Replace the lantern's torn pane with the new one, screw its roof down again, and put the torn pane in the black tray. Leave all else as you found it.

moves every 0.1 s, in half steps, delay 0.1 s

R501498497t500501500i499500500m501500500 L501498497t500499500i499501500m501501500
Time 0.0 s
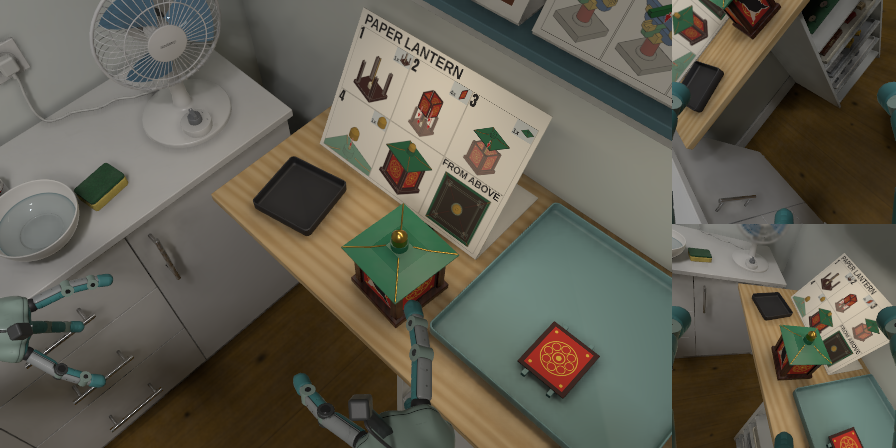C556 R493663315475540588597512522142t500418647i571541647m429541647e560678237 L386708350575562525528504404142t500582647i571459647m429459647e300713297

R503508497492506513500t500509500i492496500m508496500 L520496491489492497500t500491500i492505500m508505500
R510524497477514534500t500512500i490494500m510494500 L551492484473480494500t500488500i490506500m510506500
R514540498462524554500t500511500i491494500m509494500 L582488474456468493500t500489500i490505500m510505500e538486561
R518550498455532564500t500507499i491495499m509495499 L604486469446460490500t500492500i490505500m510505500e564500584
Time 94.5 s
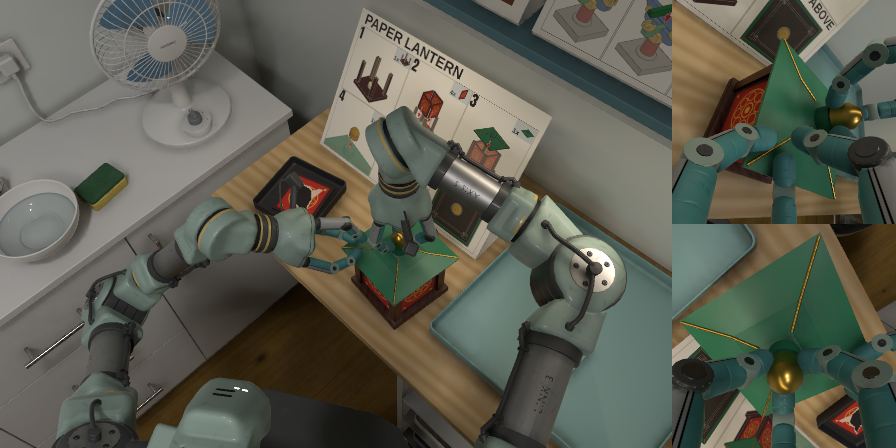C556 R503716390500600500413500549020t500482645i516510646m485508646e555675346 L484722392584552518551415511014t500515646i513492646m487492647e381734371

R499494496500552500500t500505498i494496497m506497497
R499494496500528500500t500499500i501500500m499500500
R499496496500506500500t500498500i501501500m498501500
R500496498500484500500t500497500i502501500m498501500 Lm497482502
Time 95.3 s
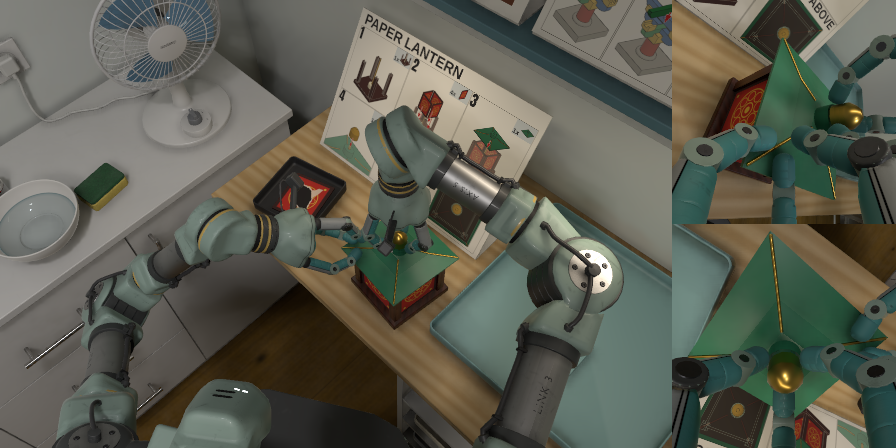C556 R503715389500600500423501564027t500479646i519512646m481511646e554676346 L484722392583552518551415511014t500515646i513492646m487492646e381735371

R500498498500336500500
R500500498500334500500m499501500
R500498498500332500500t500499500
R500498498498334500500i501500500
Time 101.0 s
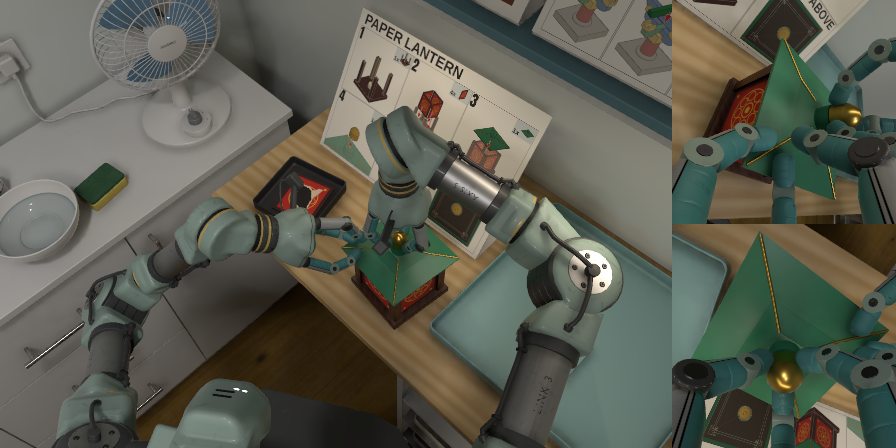C556 R503715389500600500437500577021t500482646i517509646m484509646e554677346 L484722392583552518551415511014t500515646i513492646m487492646e381734371

R500498498500498500500t500497500i502501500m498501500
R502498498500462500500t500497500i502502500m497501500
R502498498500414500500
R502498498500372500500m498501500 Lm497483503
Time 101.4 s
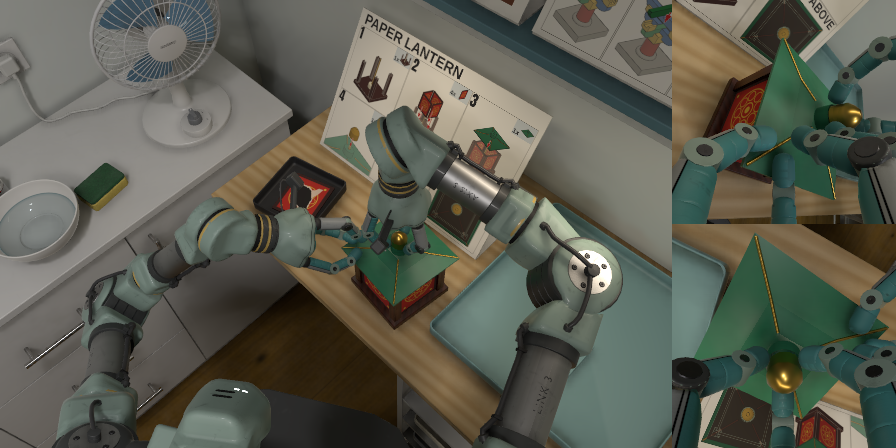C556 R503715389500600500434500575027t500478646i519511646m481510646e554677347 L484722392583552518551415511014t500515646i513492646m487492646e381734371

R500498498500348500500t500498500i502500500m499501500
R500498498500338500500i502500500m499502500e499472494
R500498498500336500500
R500498498500334500500
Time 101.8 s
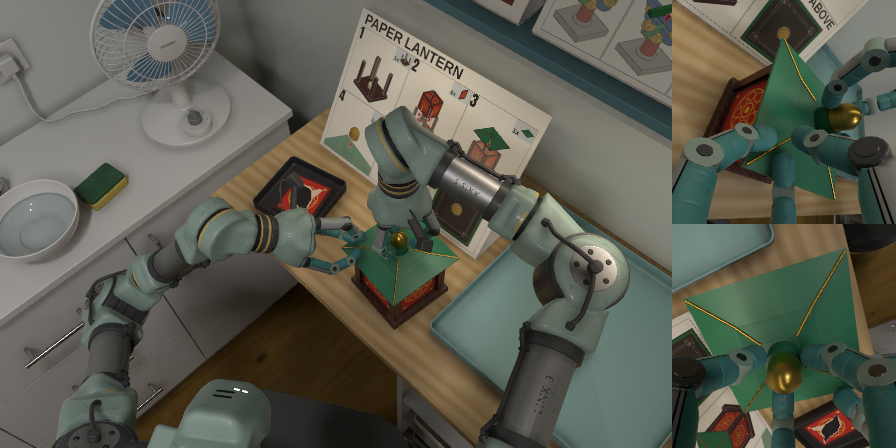C556 R503715389501600500400501506031t500476646i521512647m479511646e555672345 L484722392583552518551415511014t500515646i513492646m487492646e381734371

R500498498498334500500 Lm498484504
R502498498498332500500
R502498498498334500500
R502498500500334500500 Lm497484503
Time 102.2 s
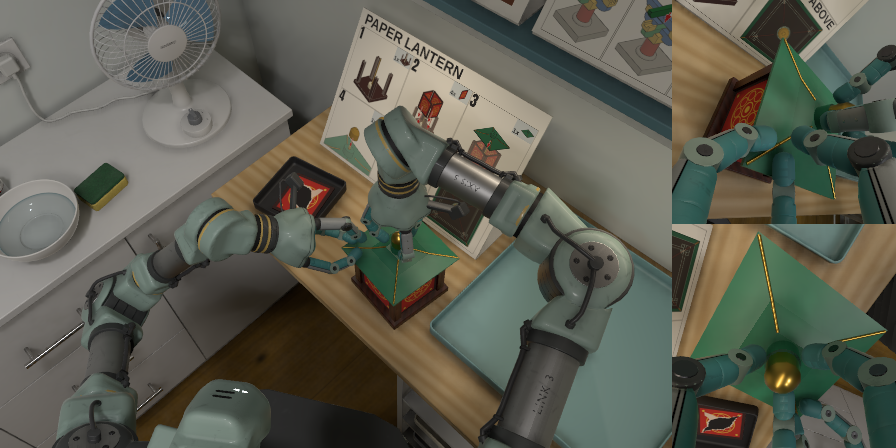C556 R503716389501600499432500426032t500476646i521512647m479512646e555668344 L484722392583552518551415511014t500515646i513492646m487492647e381734371

R502498500500334502500
R500496500500332502500e497484496
R500498498500332500500
R500498498500332500500
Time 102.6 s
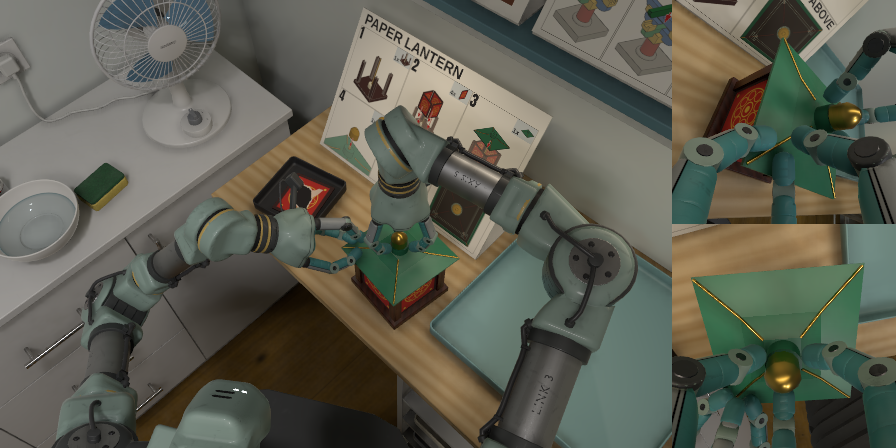C556 R503715389500600500515500401032t500476646i521512647m479512646e554663343 L484722392583552518551415511014t500515646i513492646m487492647e381734371

R500498498500334500500
R502498498498334500500
R502498498498334500500
R502498500500334500500
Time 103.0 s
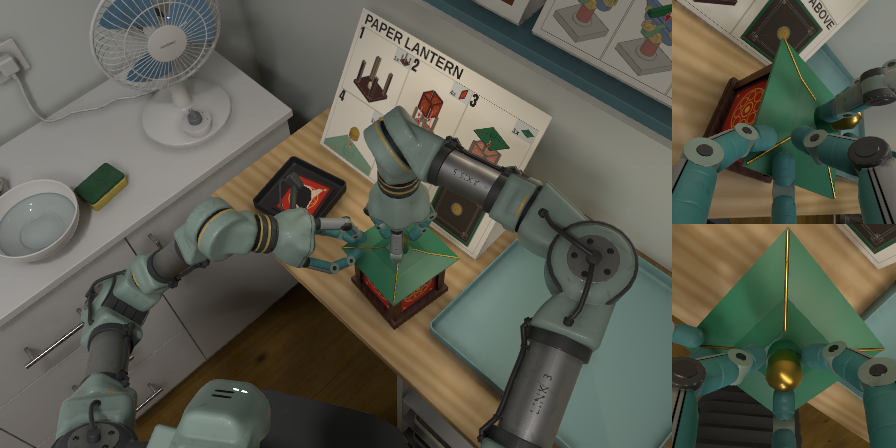C556 R503715389501600500586499449032t500476646i521512647m479512646e554660342 L484722392583552518551415511014t500515646i513492646m487492647e381734371

R500498498500334502500
R500498498500332502500 Lm496484502
R502498498498332500500
R502498498498348500500
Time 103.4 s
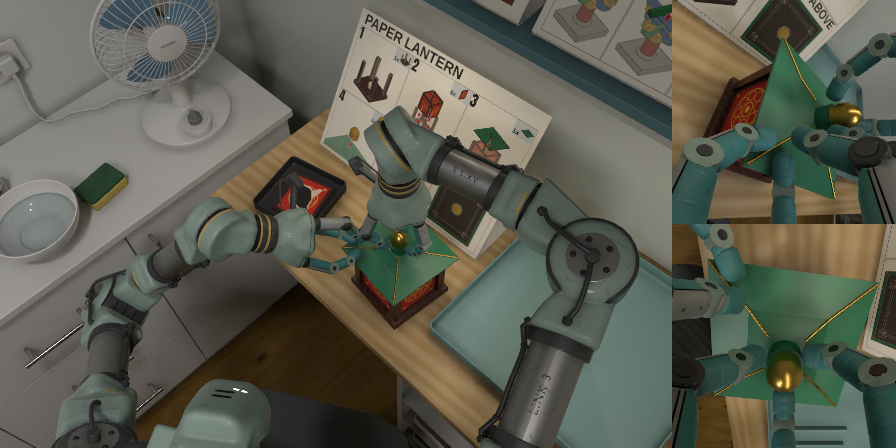C556 R503715389500600500594500535032t500476646i521512647m479512646e553657341 L484722392583552518551415511014t500515646i513492646m487492647e381734371

R500498498500374500500
R500498498500408500500t500504500i495498500m504498500
R500498498500438500500 L502508498
R502498498500464500500t500504500i495498500m504498500
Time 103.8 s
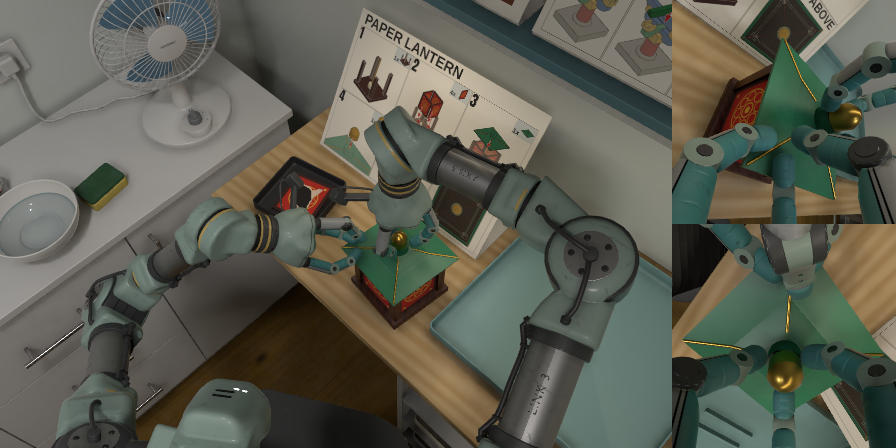C556 R503715389500600500552500585028t500478646i519511647m480511646e553655340 L484722392583552518551415511014t500515646i513492646m487492646e381734371

R500498498500482500500t500504500i500500499m504498500
R500498498500492500500t500504500m504498500
Rt500503499i494496498m504498498
Rt500508496i486491494m511493494
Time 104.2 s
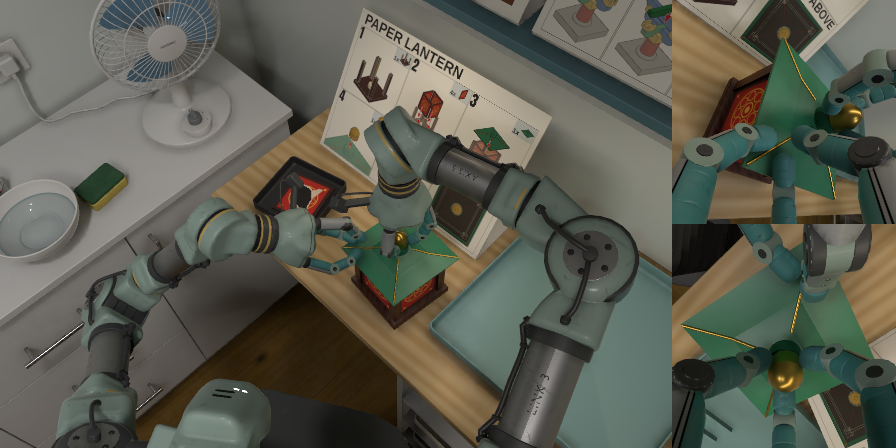C556 R503715389501600500542500591024t500481647i519511646m483510647e553655340 L484722392583552518551415511014t500515646i513492646m487492646e381734371

Rt500512493i480488490m517490490 Lm497484504
Ri482490490
Lm497484504
R502498498500526500500t500513494i482490490m518490490
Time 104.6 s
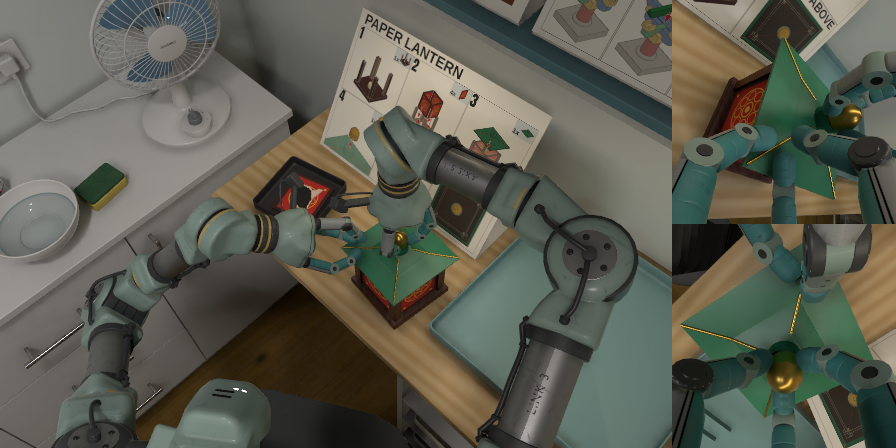C556 R503715389501600500541500591021t500482646i516510646m484509646e553655340 L484722392583552518551415511014t500515646i513492646m487493646e381734371

R502498498500570500500i481489490e501514506
R502498498500616500500
R502498498500644500500
R502498498500656500500
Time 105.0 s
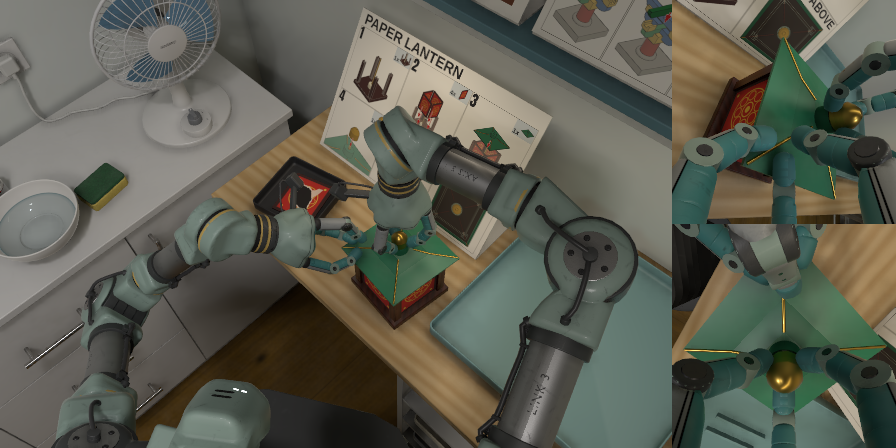C556 R503716389501600500571500570020t500482646i516509646m484509646e553656340 L484722392584552518551415511014t500515646i513492646m487493647e381735371

R502498498502658500500t500515492i478489487m520489487
R502498498502660500500t500517491i476488485m522488485 Lm496484503
R502498498502660500500t500519490i474486483m524486484
R502496498500660500500
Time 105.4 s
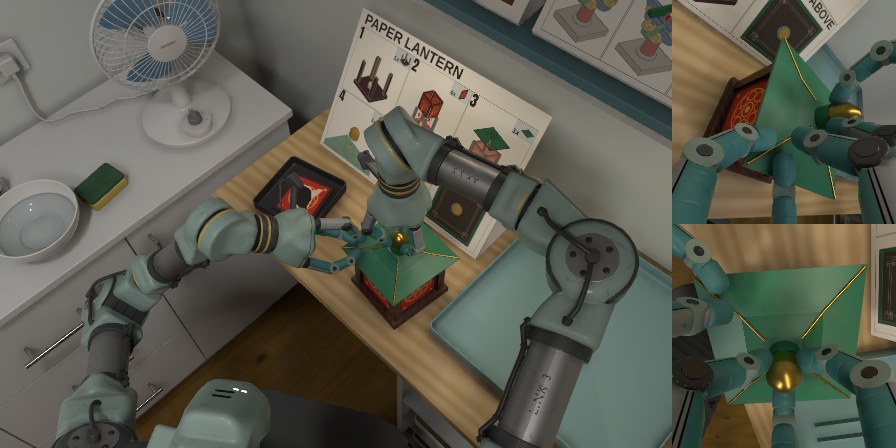C556 R503716389501600500600499494020t500482646i516509646m485509646e554658341 L484722392584552518551415511014t500515646i513492646m487493647e381735371

R502496498500660500500m524487484e499522510
R502496498500660500500
R502498498500660500500
R502498498502660500500
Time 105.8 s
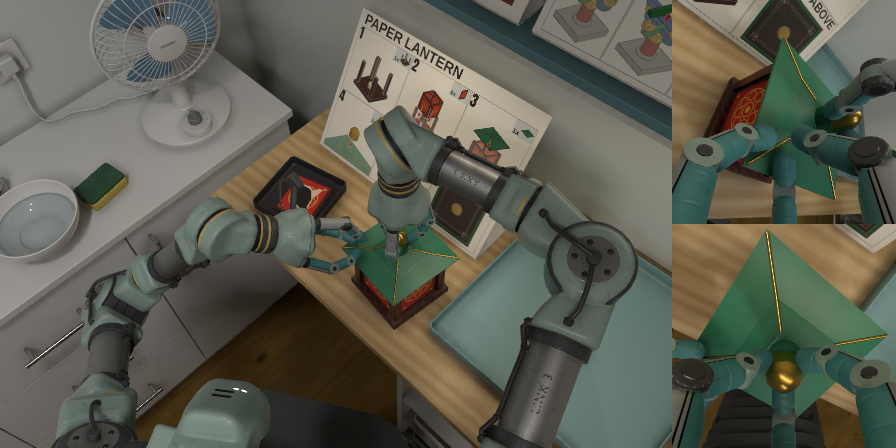C556 R502716389500600500561499421020t500482646i516509646m484508646e554661342 L484722392584552518551415511014t500515646i513492646m487493647e381735371

R502498498502658500500 Lm496483503
R502496498500658500500
R502496498500660500500
R502496498500642500500
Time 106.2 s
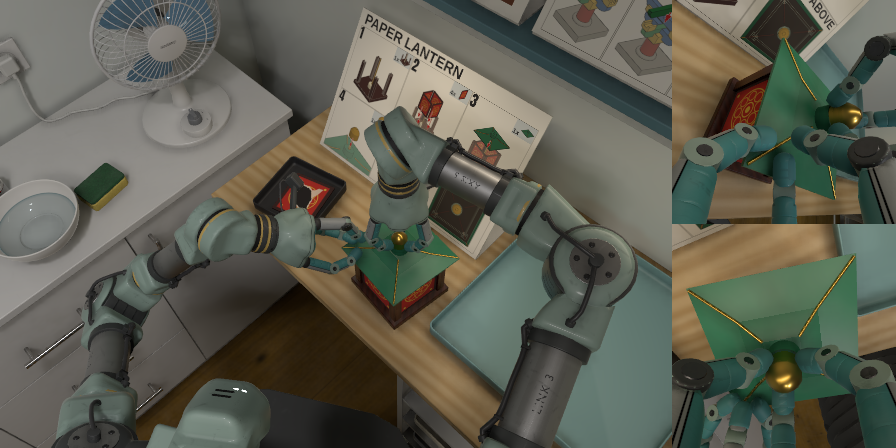C556 R502716389500600500481500402020t500482646i516509646m484508646e555664343 L484722392584552518551415511014t500515646i513492646m487493646e381735371

R502496498500612500500e499522508
R502496498500580500500
R502498498500562500500
R501496496500554500500
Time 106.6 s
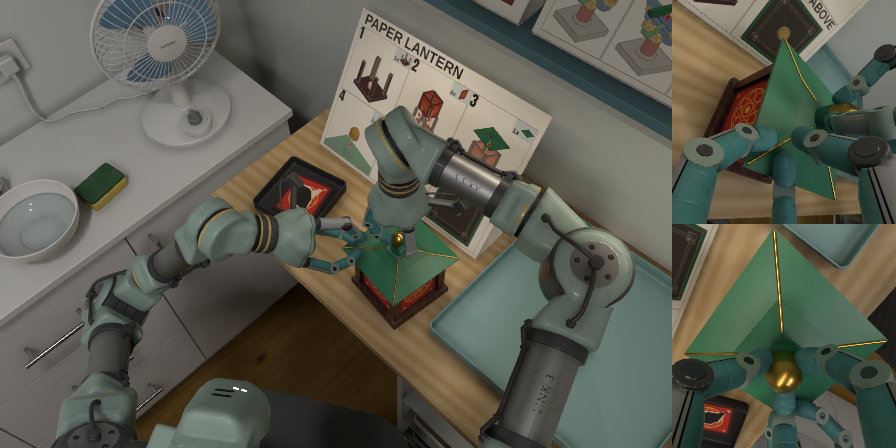C556 R503716390500600500429500430020t500482646i516509646m485509646e555667344 L484722392584552518551415511014t500515646i513492646m487493646e381734371

R501496496500550500500
R501496496500550500500i474488484
R502498498500548500500
R502498498500544500500
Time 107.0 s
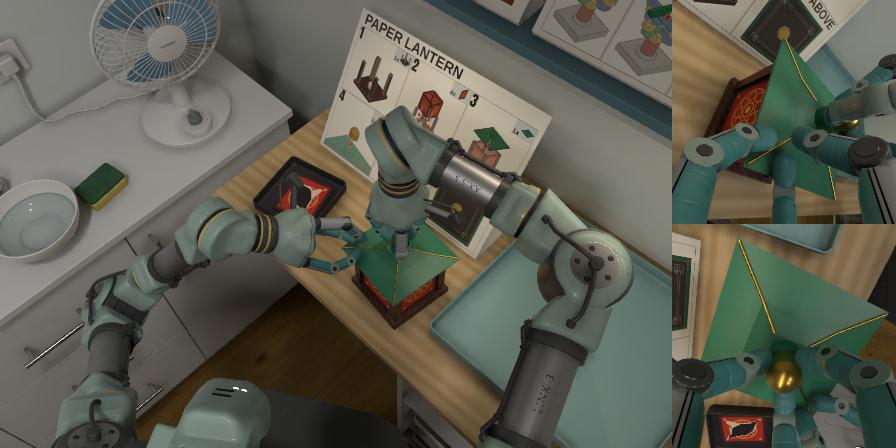C556 R503716389500600500412500452020t500482646i516509646m485509646e555669344 L484722392584552518551415511014t500515646i513492646m487493646e381734371

R501498496500534500500
R501496496500526500500
R501496496500520500500t500519490i473489484m523484484
R502498498500494500500 Lm497483504
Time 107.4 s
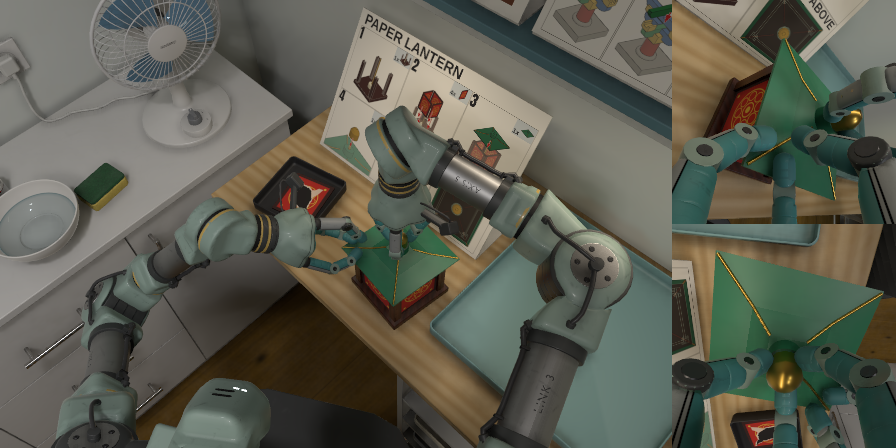C556 R503716390500600500405500469020t500482646i517508646m485510646e555670344 L484722392584552518551415511014t500515646i513492646m487493646e381734371

hold
hold
hold
hold
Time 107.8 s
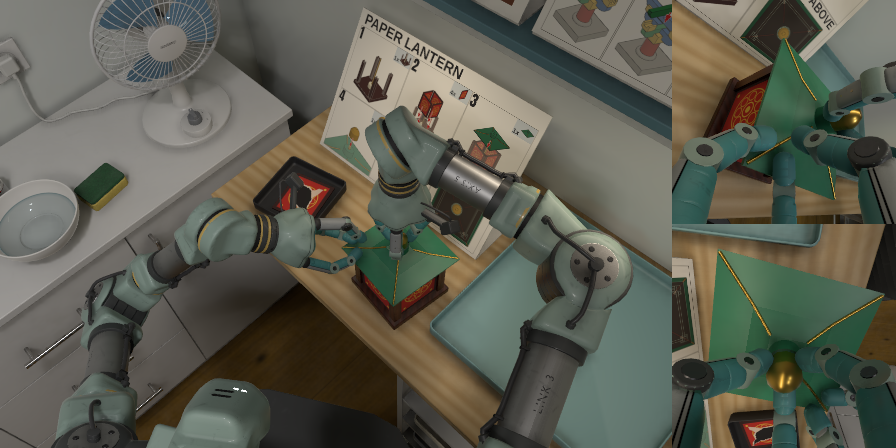C556 R503716389500600500406500465020t500482646i516509646m485509646e555669344 L484722392584552518551415511014t500515646i513492646m487493647e381734371

R502498498500514500500
R502498498500528500500
R502498498500540500500i473489484m523484484 Lm496482503
R502498498500546500500
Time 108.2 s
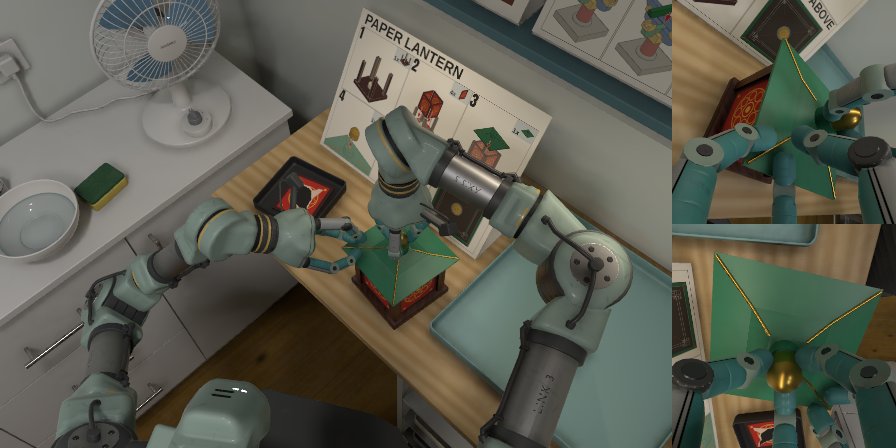C556 R503716390500600500404500472020t500482646i517508646m485510646e555670345 L484722392584552518551415511014t500515646i513492646m487493647e381734371

R502498498500548500500
R502498498500546500500i472491484m522483484
R502498498500488500500
Ri470493483m521481483
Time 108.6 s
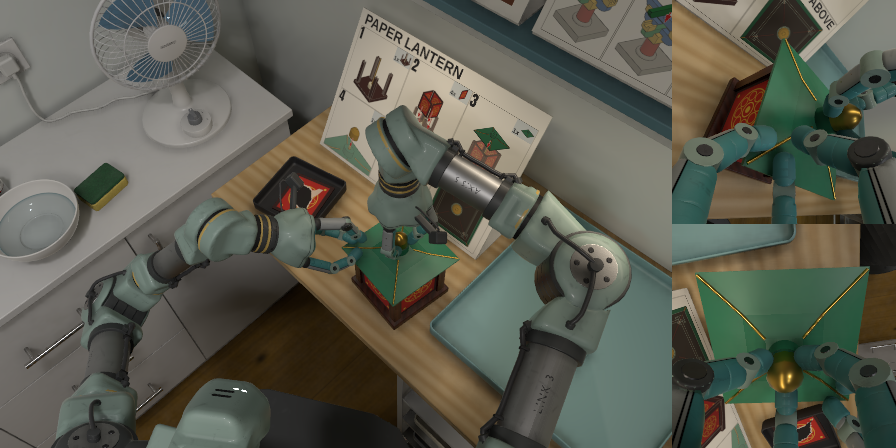C556 R503716389500600499400500496020t500482646i517507646m485511646e555671345 L484722392584552518551415511014t500515646i513492646m487493647e381734371

hold
hold
Lm495482502
Rt500511495i484494492m513489492 L498500498501500504500
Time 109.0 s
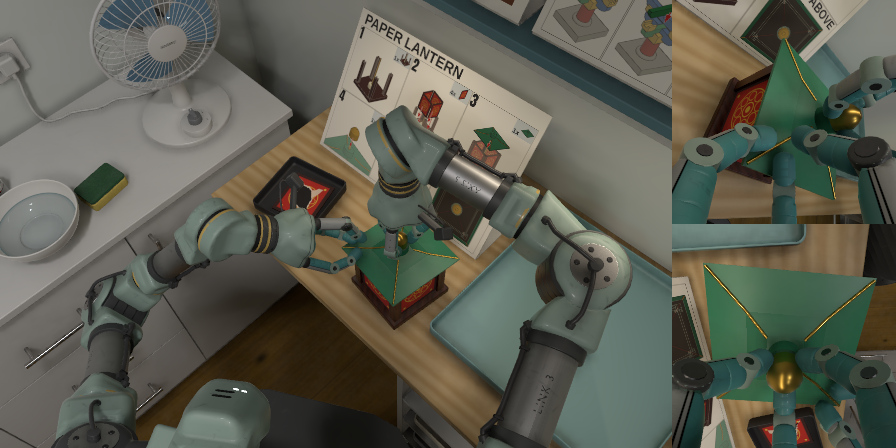C556 R503716389500600499402500481020t500482646i516509646m484509646e555670345 L484722392584552518551415511014t500515646i513492646m487493647e381734371

Rt500501500i498499500m502499500 L493484497503500508500
R500496498t500498500i501500500m499501500 L483466494504500514500t500508500i507496500m488478502
R500494498t500497500i502501500m498501500 L476454489507500517500t500516500i514492500m479475500
R500484498504490501500t500500499i499500499m500499499 L461446485509500521500t500516500i514492500m478477498
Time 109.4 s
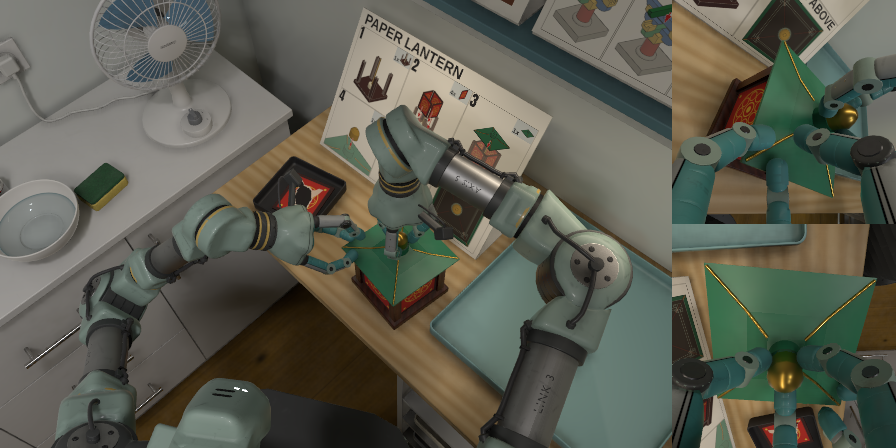C556 R503716390500600499402500481024t500480646i518510647m483511646e555670345 L482719392581555519554416510027t500520647i516491646m482481647e381732372

R501466496509464505500t500499500i500501500m499500500 L440442476512500525500m483490498
R503446493518436510500t500491500i508505499m492504500 L419440471512498529500i505497500m499510500
R505428491526408510500t500482501i517511499m485509501 L404442465513500531500m506517500
R516426484534390509500t500480501i520511499m482510500 L400444464511500531500m507515500
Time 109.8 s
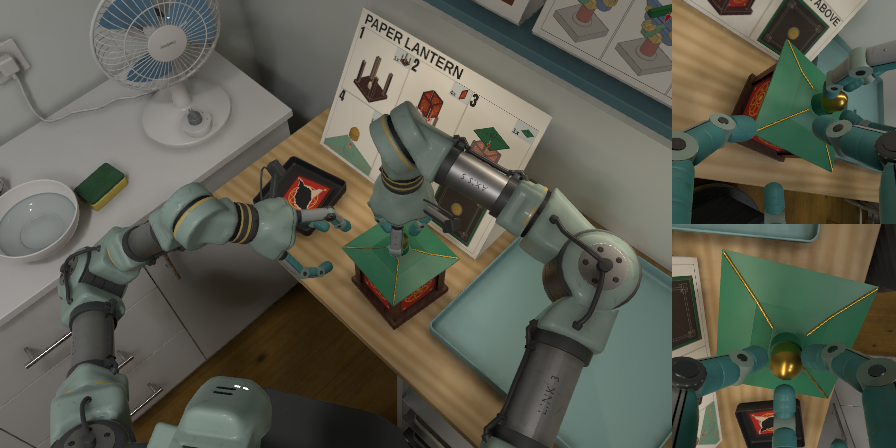C556 R503711390497600504407499463035t500474646i523513646m479513646e556668343 L473711389574564523564424506057t500533647i528484646m465472647e376719376

R534436471539380506500i512507500m487507500 L402448464511500531500m505508500
R553454458545376502500 L410452467510500529500
R569468447548376497500 L425458472508502525500
R576476440551378493500 L446470479505502520500
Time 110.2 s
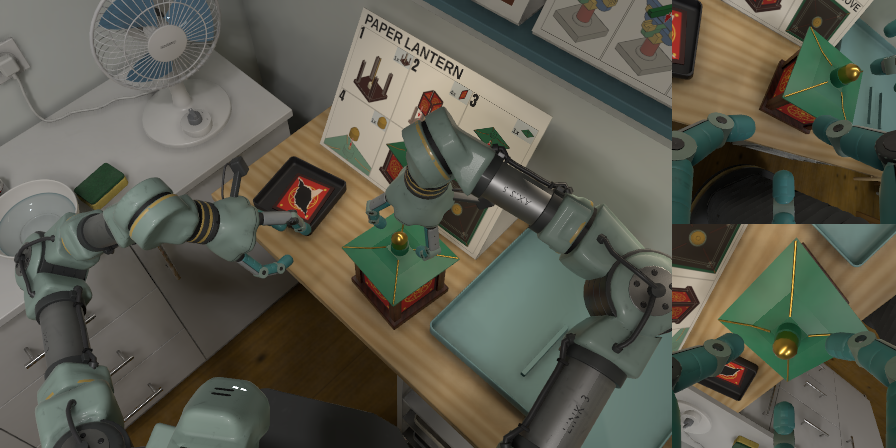C556 R507701386486597520447510416069t500458647i537522646m463521646e567664335 L457704384563573527575434502050t500533647i529483646m471483647e366704375

R580482438555380486500 L468480487
R580482436560382481500
R580484436563384475500 L495496497
R578482438565390472500
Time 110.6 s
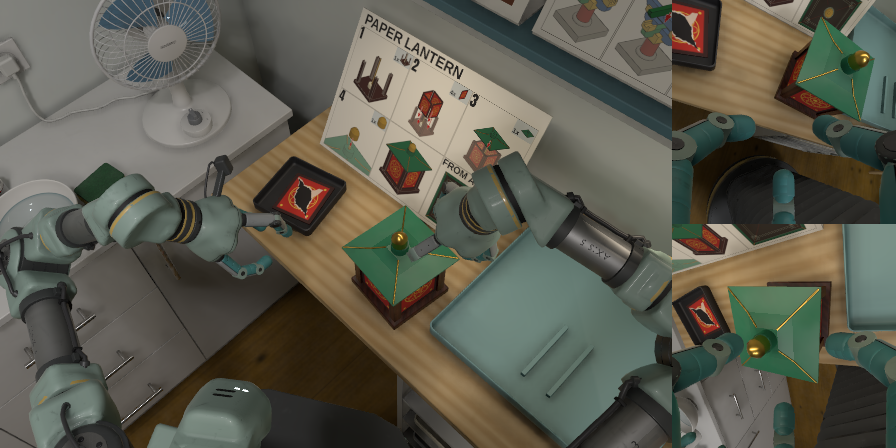C556 R519698377475590536508539408070t500457647i537522646m463521646e584669318 L452701382558576527580439500050t500533647i529483646m472483647e362697374

R574484441564398468500
R565486448558412471500
R552488456551430474500
R536492469536450481500
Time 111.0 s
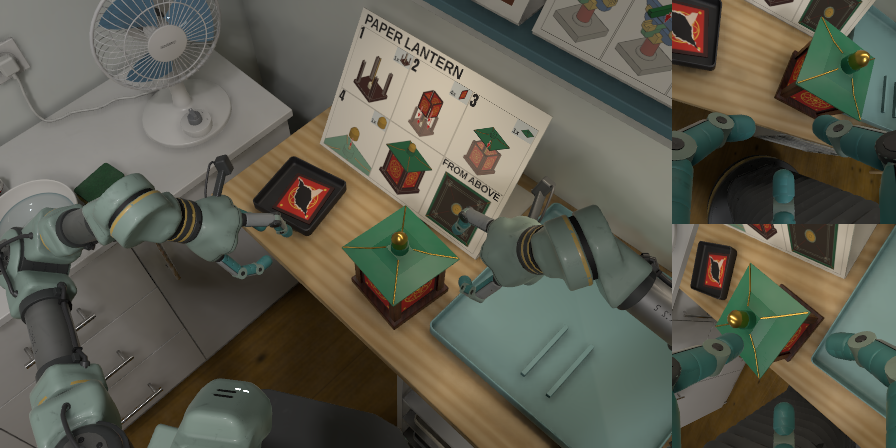C556 R530696369465580549558559443070t500457647i537522646m463521646e596676298 L452701382558577527580440500050t500533647i529483646m472483647e362697374

R520494483522472487500
hold
R502496498
hold
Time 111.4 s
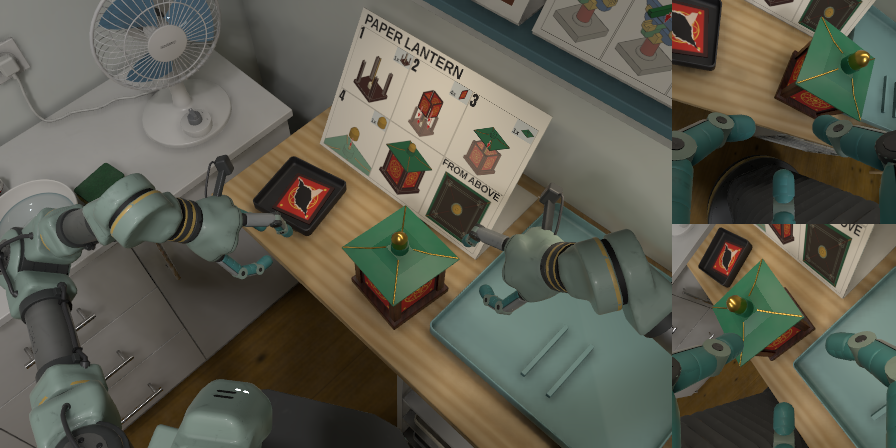C556 R534695366462576553570561462070t500457647i537522646m463521646e600679289 L452701383558577527580440500050t500533647i529483646m472483647e362697374

hold
hold
hold
hold
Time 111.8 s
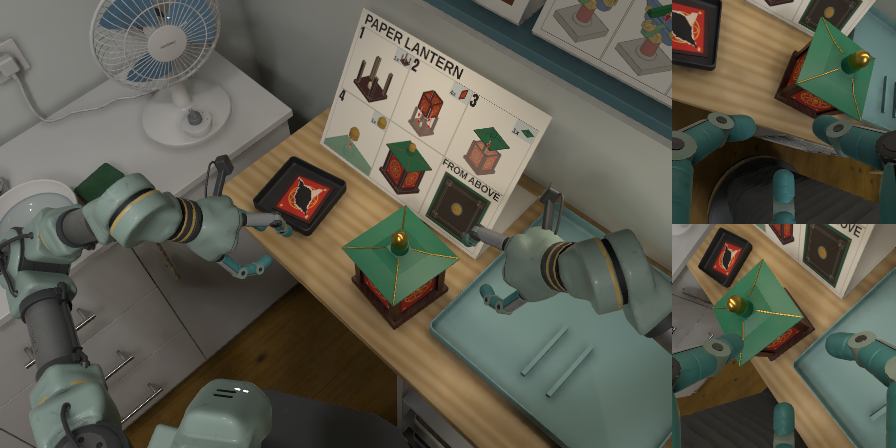C556 R534695366463576553570560462070t500457647i537522646m463521646e600679289 L452701383558577527580440500050t500533647i529483646m472483647e362697374

hold
hold
hold
hold
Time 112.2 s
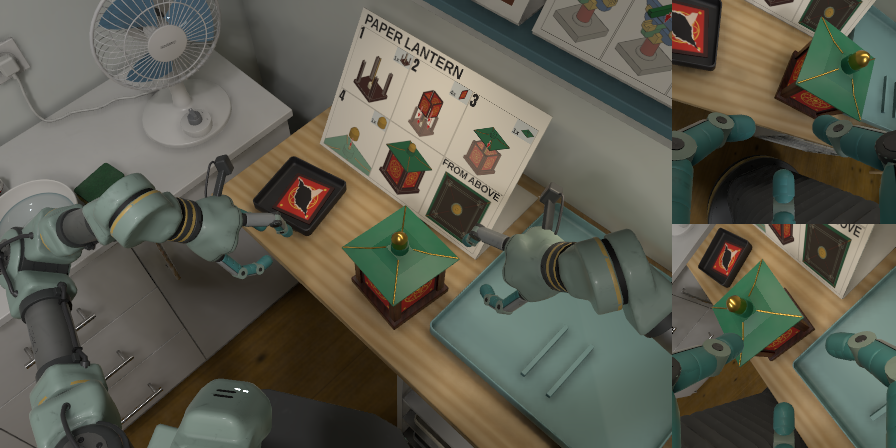C556 R534695366463576553570560462070t500457647i537522646m463521646e600679289 L452701383558577527580440500050t500533647i529483646m472483647e362697374

done
